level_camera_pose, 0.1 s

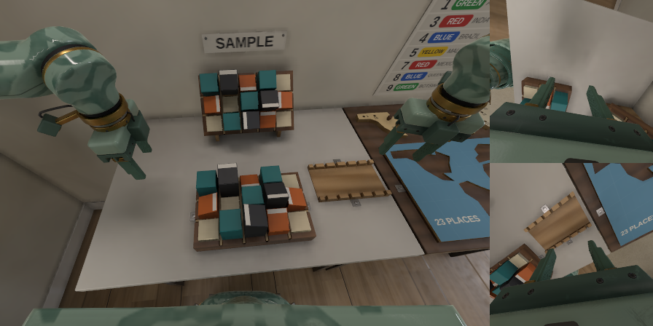R 354 349 275, 0 100 0, 96 0 -26, 62. L -225 348 250, 0 100 0, -10 0 100, 62. Base. Camera 529, 0 82 57, 100 0 0
R589587319500600500596500474062 L444587312500600500490500600062 B500500500

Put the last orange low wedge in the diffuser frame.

done
